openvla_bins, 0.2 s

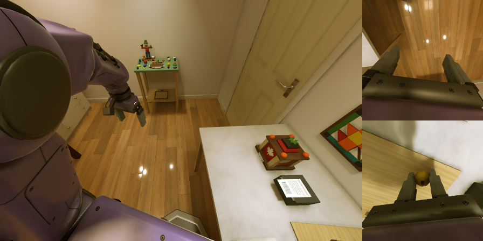R 513 495 431, 0 67 74, -48 -65 59, 31. L -210 -2 521, 0 68 74, -95 -22 20, 94. Base. Camera 712, 0 -68 -74

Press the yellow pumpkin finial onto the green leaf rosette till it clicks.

134 86 139 127 124 123 0 128 128 128 128 128 128 255 128 128 128
